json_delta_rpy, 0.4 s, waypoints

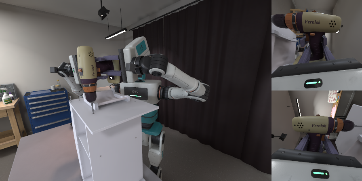R 552 60 693, 4 100 1, -11 1 -99, 60. L 517 23 706, 1 -100 3, 20 3 98, 47. Base. Camera 910 389 703, -87 -44 -22, -44 90 -3

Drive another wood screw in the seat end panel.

{"right": {"position": {"x": 4.6, "y": 1.8, "z": -16.4}, "rotation": {"roll": -0.4, "pitch": 1.7, "yaw": -0.1}, "grip": 0.39}, "left": {"position": {"x": 2.4, "y": 0.2, "z": -5.5}, "rotation": {"roll": 0.3, "pitch": 1.9, "yaw": -0.4}, "grip": 0.29}, "base": {"forward": -0.1, "left": 0.1, "turn_left": 0.0}}
